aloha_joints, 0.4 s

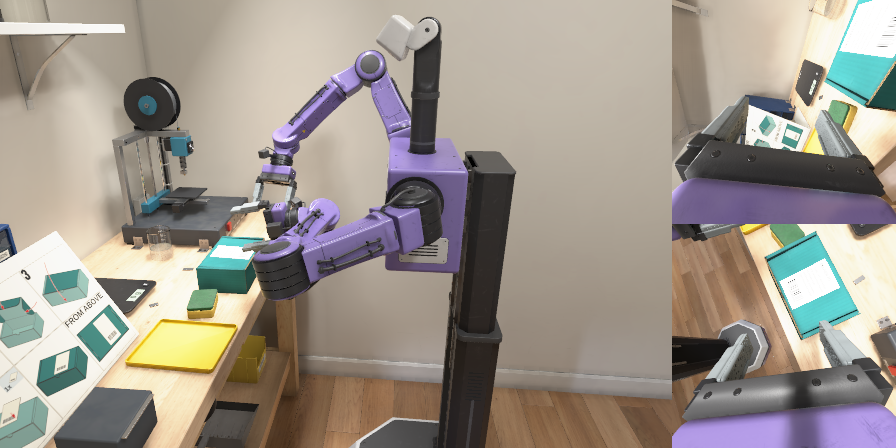R joints 160 22 5 117 31 -45 96, 477 -169 183, 14 55 -82, 97 -25 0, 94. L joints 79 38 83 136 -46 122 -34, 492 69 205, 98 0 -18, -18 -4 -98, 94. Torso joints 784. Base. Camera 121 1158 670, 11 -92 -37, -99 -12 -1
[1.383, 0.669, 1.452, 2.377, -0.806, 2.121, -0.602, 1.00, 2.785, 0.385, 0.079, 2.034, 0.543, -0.782, 1.683, 1.00, 0.784, 0.000, 0.000, 0.000]

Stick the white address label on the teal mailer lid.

done
